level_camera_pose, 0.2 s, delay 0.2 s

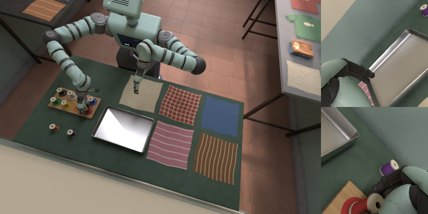R -395 921 391, 0 100 0, -31 0 -95, 23, tips 13 21 104, 18 56 105, 4 57 105. L -64 740 473, 0 100 0, 26 0 97, 81, tips 13 10 103, 18 -89 104, 3 -89 105. Base. Camera 1754, 7 91 42, 100 -8 0
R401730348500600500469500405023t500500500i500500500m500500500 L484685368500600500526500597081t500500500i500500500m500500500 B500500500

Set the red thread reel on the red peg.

R401732348500600500469500405009t501515496i499491498m500493498
